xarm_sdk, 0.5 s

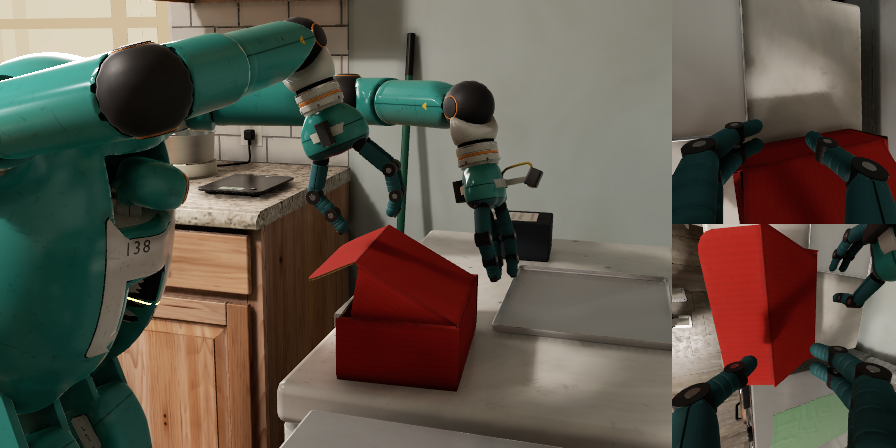R 494 -43 205, 38 2 -92, 92 4 38, 57, tips 0 -38 145, 12 36 147, -12 37 147. L 658 63 112, 24 -23 -94, -12 -97 20, 46, tips 0 32 146, 12 -31 146, -12 -30 146. Base. Camera 774 -1059 435, -29 93 -23, 95 30 -1
right.set_servo_cartesian([494.5, -43.5, 204.6, 157.4, -0.1, 92.5])
right.set_gripper_position(387)
right.move_thumb(0.0, -38.1, 145.2)
right.move_index(11.5, 36.4, 146.8)
right.move_middle(-11.5, 36.5, 146.7)
left.set_servo_cartesian([658.1, 62.6, 112.5, 167.9, -15.1, -3.9])
left.set_gripper_position(308)
left.move_thumb(0.0, 32.0, 145.7)
left.move_index(11.5, -31.2, 146.4)
left.move_middle(-11.5, -30.5, 146.4)
base.move(0.0, 0.0, 0.0)

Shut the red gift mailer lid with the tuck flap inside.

right.set_servo_cartesian([468.6, -32.7, 167.0, 151.8, -0.3, 92.9])
right.set_gripper_position(390)
right.move_thumb(0.0, -38.2, 145.2)
right.move_index(11.5, 36.7, 146.8)
right.move_middle(-11.5, 37.4, 146.7)
left.set_servo_cartesian([647.2, 21.6, 73.0, 168.2, -14.8, -5.6])
left.set_gripper_position(306)
left.move_thumb(0.0, 31.4, 145.7)
left.move_index(11.5, -31.6, 146.4)
left.move_middle(-11.5, -30.6, 146.4)
base.move(0.1, 0.2, 0.0)
